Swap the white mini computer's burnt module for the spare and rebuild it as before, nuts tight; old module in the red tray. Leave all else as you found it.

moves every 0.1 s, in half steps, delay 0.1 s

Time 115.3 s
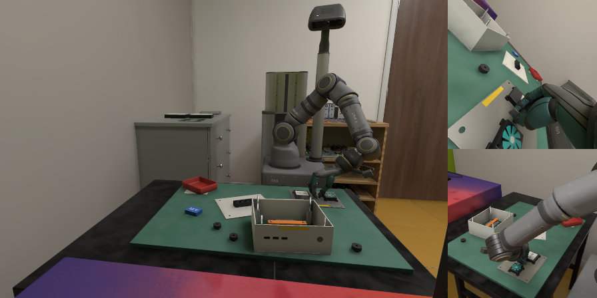C512 R580578439478597504404477516002t512533604i520548606m505548606e608487495

R498486500t500492500i500506500m500505500
R498482500t500494500i500503500m500503500
R498482500
R498486500
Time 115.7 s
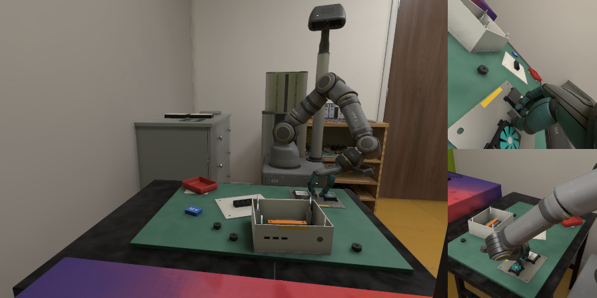C512 R580576439478597504404477516014t513527604i520553606m505553606e607486496

hold
hold
hold
hold
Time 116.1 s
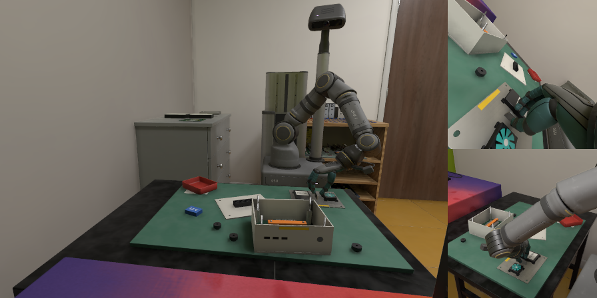C512 R580575439478597504404477516014t513526604i520553606m505553606e607486496

R498484498t500494501i500505500m500505500
R498468498500498498500t500489501i500511500m500511500
R496440494500488498500t500484500i500515500m500515500
R491422490500474496500t500484500i500516500m500516500
R483414483500462494500t500488499
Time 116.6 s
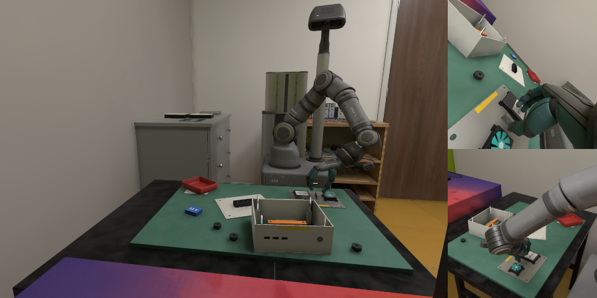C512 R580570439478598503403478513039t513514605i520565606m505566606e603482499

R476416475500454494500
R468424464502450494500
R463434454502448494500t500499500
R457444446502448494500
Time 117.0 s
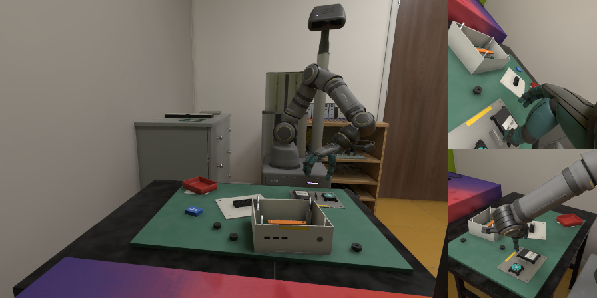C512 R577557435481598499402481490056t513505604i520573606m505574606e591475506

R452452441502446494500
R448462437502446494500
R446468433502446494500
R446476431502448494500
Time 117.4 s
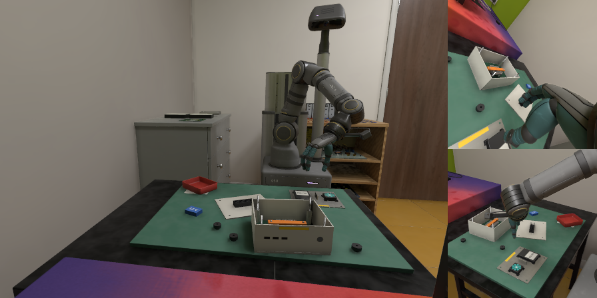C512 R570550426486599495408485463056t512505604i520573606m505574606e582472509

R444480429502448494500
R444486429504448494500
R444490429504446494500
R446494429504446494500
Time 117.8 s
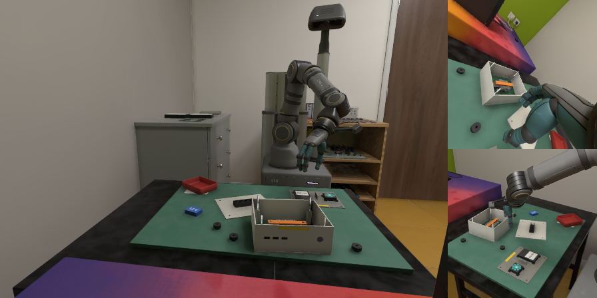C512 R562547415491599494422489439056t512505604i520573606m505574606e580472507

R444494427504446494500
R444496427504446494500
R443496425504446496500
R443498425504446496500
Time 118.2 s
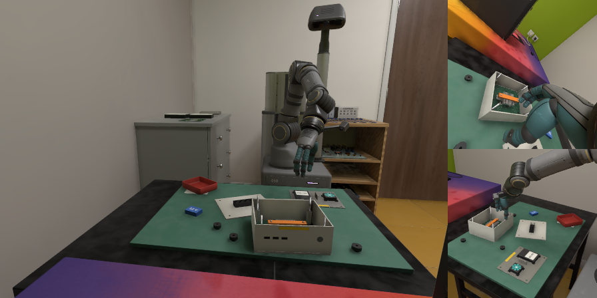C512 R554546404496600495442493419056t512505604i520573606m505574606e579474501

R443500425504446496500
R443502425504446496500
R444506427504446498500
R450522433506448498500
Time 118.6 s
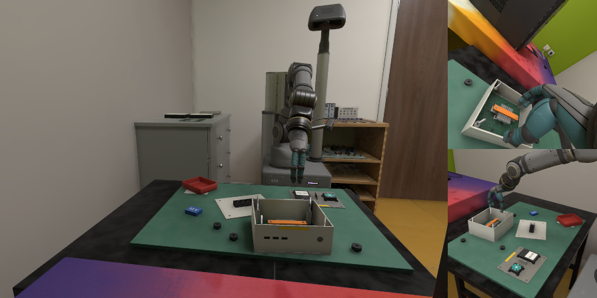C512 R545546393498600497466497406056t512505604i520573606m505574606e572478490

R457544442506450498500
R472576460504462498500
R483598477502476498500
R494596492
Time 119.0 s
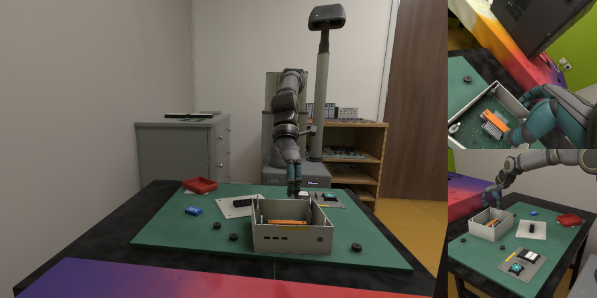C512 R539553384499600500490500401056t512505604i520573606m505574606e563485481

R498578498
R500548500
hold
hold
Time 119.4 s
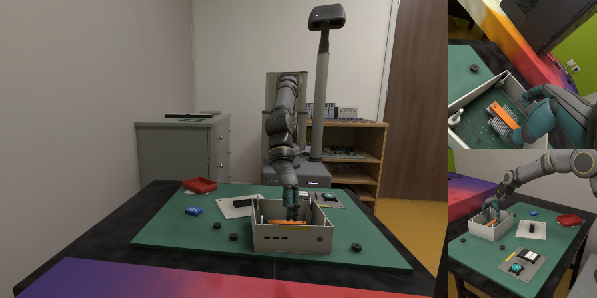C512 R539565384500600500493500400056t512505604i520573606m505574606e561487478

hold
hold
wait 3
R498504502
R498510502
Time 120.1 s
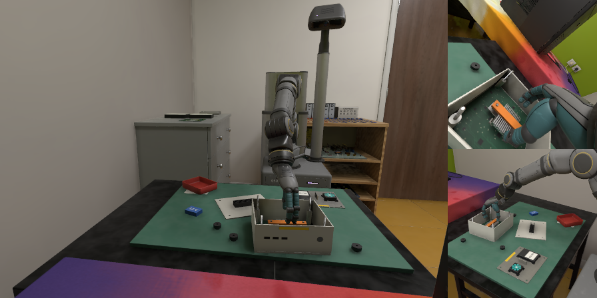C512 R539566384500600500493500400056t512505604i520573606m505574606e561487478

R498520502
R498528502
R498534502
R498534502
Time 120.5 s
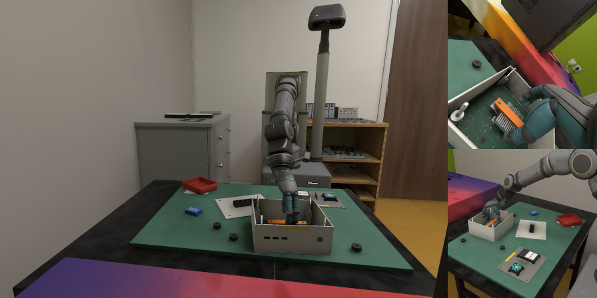C512 R539569384500600500493500400056t512505604i520573606m505574606e560488477

R498530500
R500524500
hold
hold
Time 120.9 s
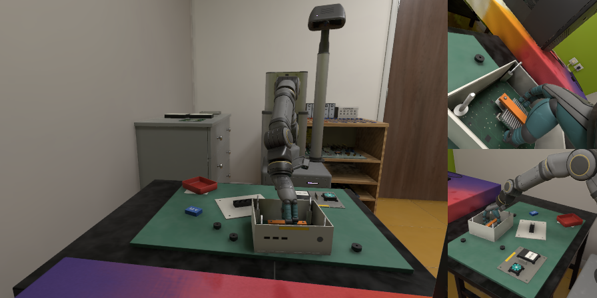C512 R538574384500600500493500400056t512505604i520573606m505574606e559490476

R500502500
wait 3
Rt500503500i500499500m500497500
R498502500t500505500i500493500m500495500
Rt500505500i500491500m500495500
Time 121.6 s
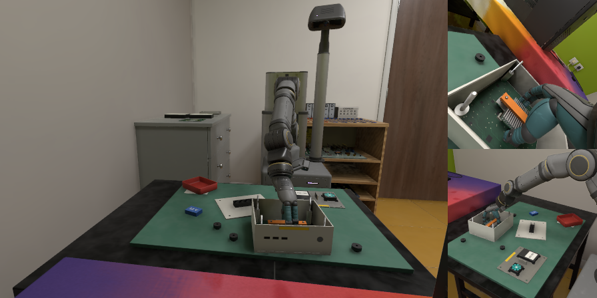C512 R539574384500600500493500400051t513507604i520571606m505571606e559490476

Rt500505500i500496500m500495500
R500500500t500505500m500495500
hold
Rt500505500i499495499m500497499
Rt501512499i499491499m500494498
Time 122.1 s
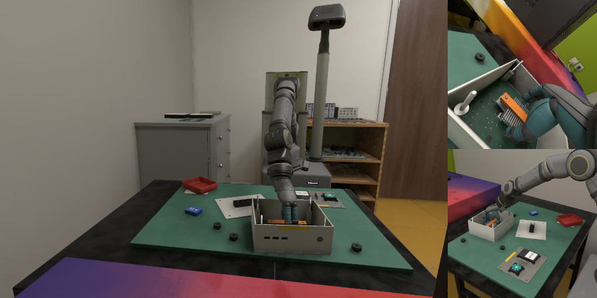C512 R538574384500600500493500400044t513511605i520568606m505567606e559490476

Rt502519497i499489498m500490497
hold
R500498502t501520496i499489498m499490497
R500490502m499490498
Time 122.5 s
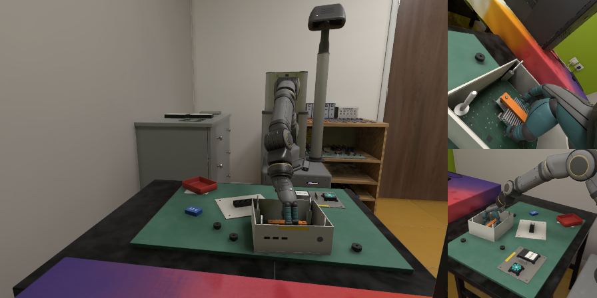C512 R539574384500600500493500400041t513512605i520566605m506566605e559490476

R500482502
R498472500
R498464500
R498454500
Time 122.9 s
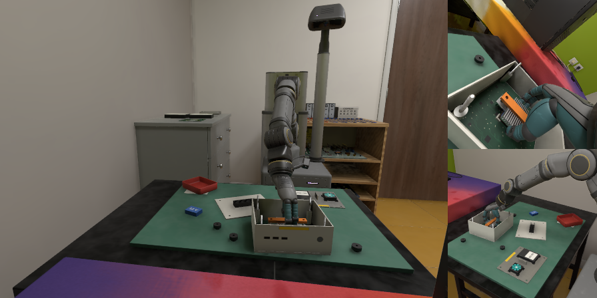C512 R538571384500600500493500400041t512513605i520566605m505566605e560489477

R500446500
R500432500
R502418500
R518418501
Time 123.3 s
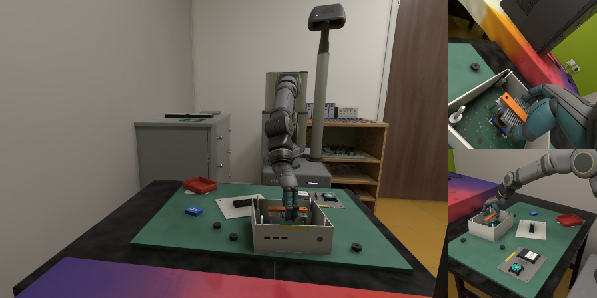C512 R538562384500600500493500400041t512513605i520566605m505566605e561486479

R538426502
R562448504
R582468505
R593484507
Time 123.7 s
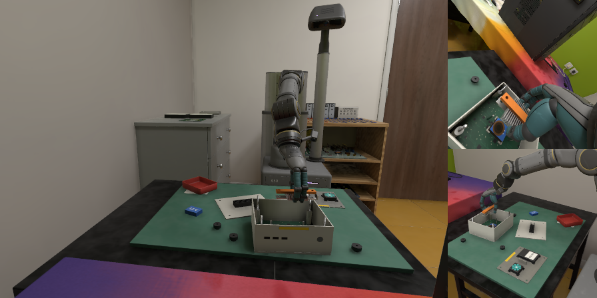C512 R546553384500600500493500400041t512513605i520566605m505566605e566483483

R599494506
R599502506
R599512506
R595524506
